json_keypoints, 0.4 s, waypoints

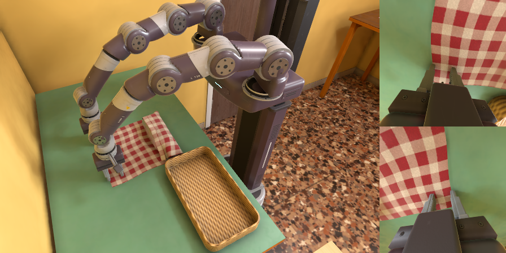R 592 -119 13, 0 -1 -100, 100 1 0, 38. L 579 81 13, 0 0 -100, -100 -1 0, 38. Base. Camera 563 692 799, -31 -64 -70, -90 43 0
{"right": {"points": [591.5, -118.1, 133.4, 563.0, -119.1, 13.3, 621.2, -118.5, 13.6]}, "left": {"points": [578.3, 81.0, 133.4, 549.8, 80.4, 13.3, 608.0, 80.9, 13.6]}, "base": [0.0, 0.0, 0.000]}

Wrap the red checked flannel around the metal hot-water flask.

{"right": {"points": [588.8, -118.8, 130.2, 570.0, -119.4, 10.2, 608.4, -119.0, 10.3]}, "left": {"points": [577.0, 80.5, 130.3, 559.6, 80.6, 10.4, 593.2, 81.0, 10.2]}, "base": [0.5, 0.7, 0.000]}
